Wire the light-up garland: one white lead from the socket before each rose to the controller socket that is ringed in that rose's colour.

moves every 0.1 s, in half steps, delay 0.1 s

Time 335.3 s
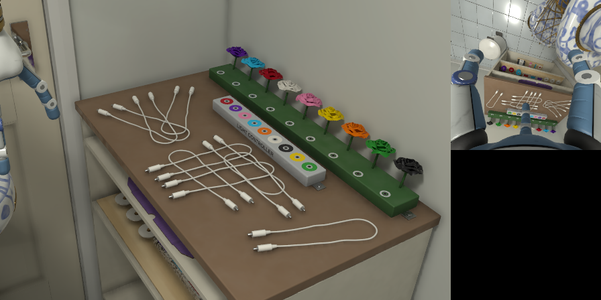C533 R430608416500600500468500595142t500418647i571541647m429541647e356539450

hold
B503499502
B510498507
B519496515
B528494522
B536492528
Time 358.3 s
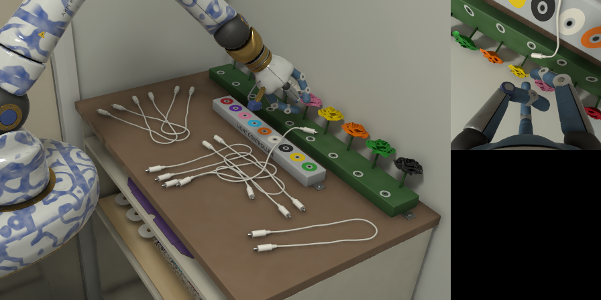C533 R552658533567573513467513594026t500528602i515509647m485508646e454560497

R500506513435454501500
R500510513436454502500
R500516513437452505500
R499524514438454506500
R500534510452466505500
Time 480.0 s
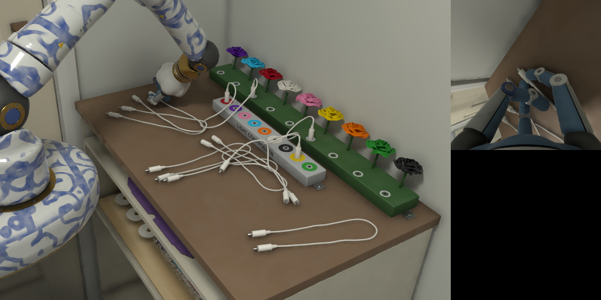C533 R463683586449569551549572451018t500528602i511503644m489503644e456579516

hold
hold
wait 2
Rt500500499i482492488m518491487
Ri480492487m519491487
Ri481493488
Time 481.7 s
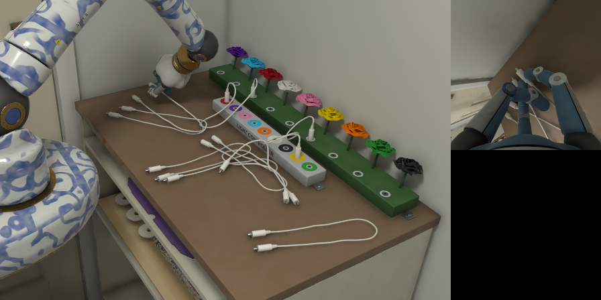C533 R464675587452571551555570454017t500528602i511499643m490499642e454575515

R537426527516474433500
R539444529516470426500
R540462530513466423500
R542470531509466422500
R542478534503466423500
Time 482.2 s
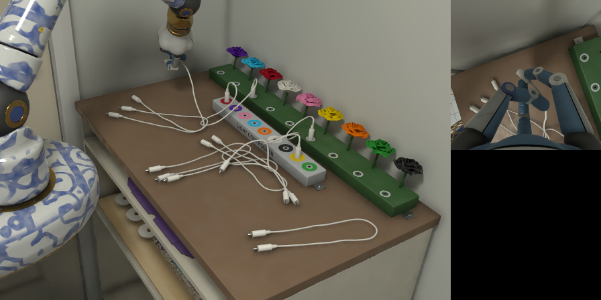C533 R475660594488584553595526481017t500528603i511499643m490499642e440561511

R540484533499466422500
R543488532496468422500
R545494534490468423500
R549502537486468422500
R554508541483470422500
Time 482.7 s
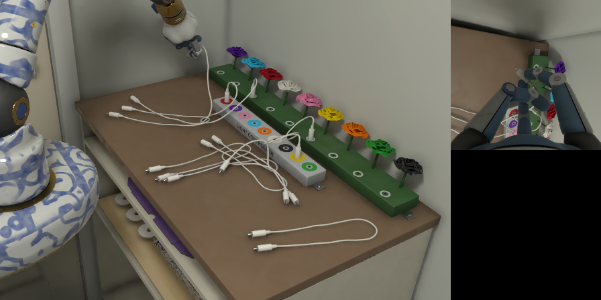C533 R486657601525582552593465509017t500528602i511499643m490499642e429561515

R562524545480474427500
R566538549479478434500
R555544540485484455500
R538540526493492477500
R521524509
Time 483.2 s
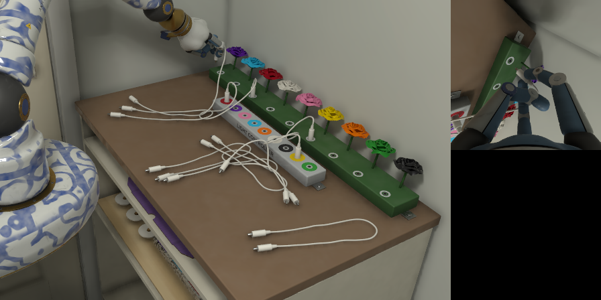C533 R503663613558566549554425538017t500528603i511499643m490499642e419578532

hold
hold
hold
R503506500501502498500
R503512500
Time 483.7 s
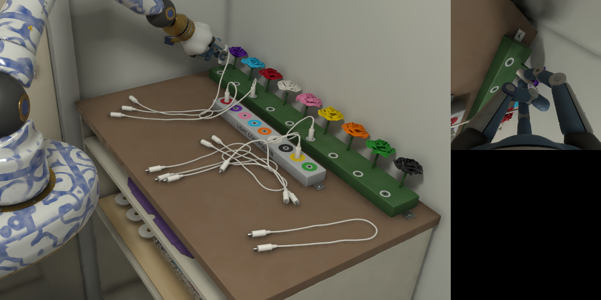C533 R505665614559564549552424538017t500528602i511499643m490499642e419582534

R503516500
R501518498
R500518500
R500516500
R500512500
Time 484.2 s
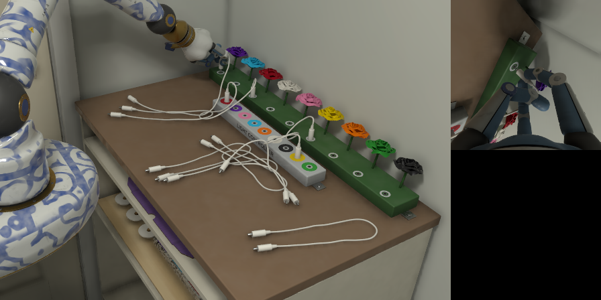C533 R506670614560564548552423537017t500528603i511499643m490499642e419584536

R501510498
R498510499
R498512499
R497512497
R500514497
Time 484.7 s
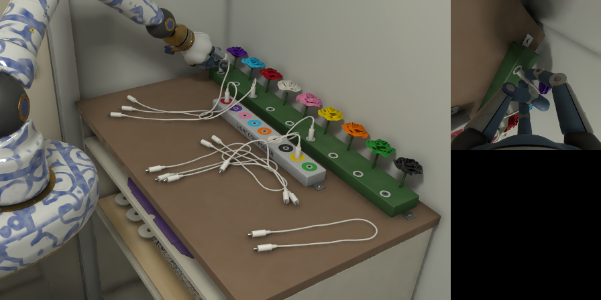C533 R505672614560564549552423537017t500528602i511500643m490501643e420586536

hold
hold
R500506500
hold
hold
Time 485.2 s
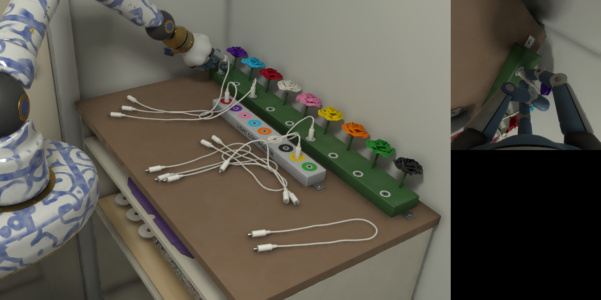C533 R505673614560564549552423537017t500528603i511501643m490502643e420586536

R501506498
R501508498
R501510498
R500510500
hold
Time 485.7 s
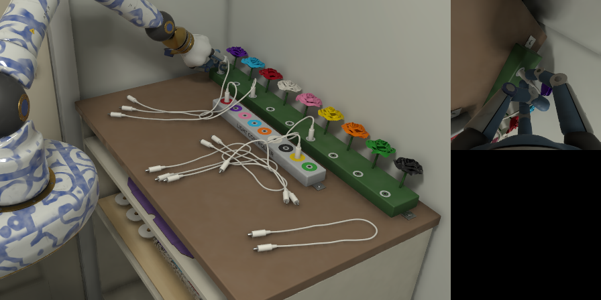C533 R505673614560563549552423537017t500528602i511501643m490502643e420586537

hold
R500510497
R500512497
R500512497499502502500
R501514498
hold
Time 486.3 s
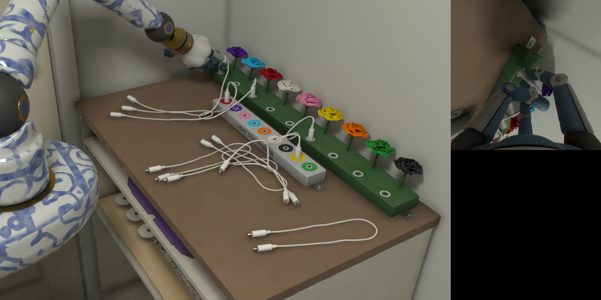C533 R505674613560563549552423537017t500528603i511503644m490504643e419587537

hold
Rt500500499i500501498m501501498
Ri509505499m491505499
R500510500i509505499m491505499
Rt500500501i509505498m490504498
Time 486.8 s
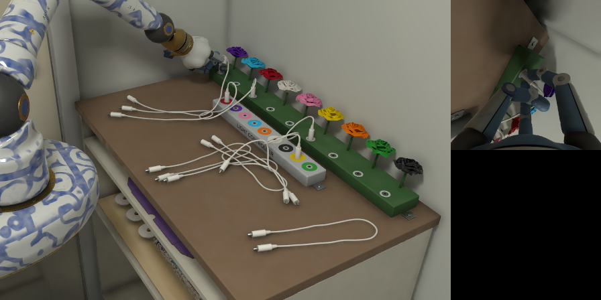C533 R505675613560564548552423537021t500528602i514505643m489505642e419587537

Ri503503502m496503502
Ri497500504m501500504
Ri494499503m505498503
Ri495499502m504499503
hold
